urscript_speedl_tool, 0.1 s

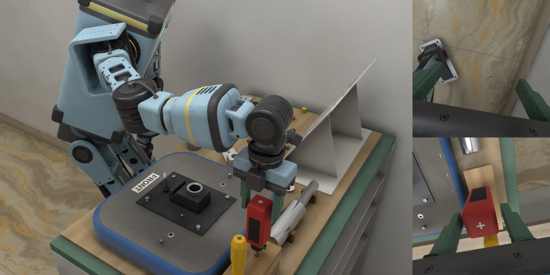R 109 586 651, -1 100 1, 83 1 -56, 58. L -300 1308 1658, -4 100 9, 56 -6 83, 110. Base. Camera 1648, 0 54 84, 100 0 0

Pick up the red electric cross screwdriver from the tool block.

speedl(in_tool([0.001, 0.001, 0.105, 0.00, 0.00, 0.00]), a=5) # right
rq_move(122) # right
speedl(in_tool([0.000, 0.000, 0.000, 0.00, 0.00, 0.00]), a=5) # left
rq_move(0) # left
set_base([0.000, 0.000, 0.00])
